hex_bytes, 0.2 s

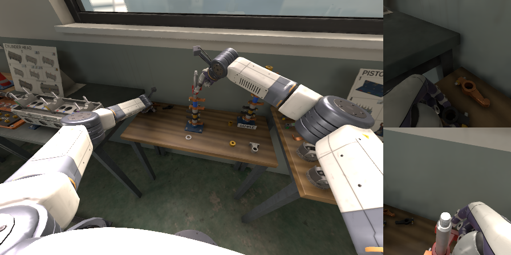R 25 320 580, -49 87 11, 20 -1 98, 34, tips 16 12 124, 15 77 125, 6 45 62, -10 43 56, -22 42 51. L -285 567 725, 27 87 42, 84 0 -54, 15, tips 15 -25 125, 15 -65 126, 6 -44 74, -10 -40 66, -22 -39 59. Base. Head 12 46. Camera 583, 0 72 69, 100 0 0

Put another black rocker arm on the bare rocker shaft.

79E7FB8BE800800800CDF7EE7C68097F584880B800800800800800800800800800800800800800800800FF57FF7F27FF8007FE8038008007E78018007E58037FD7E2800800800800800
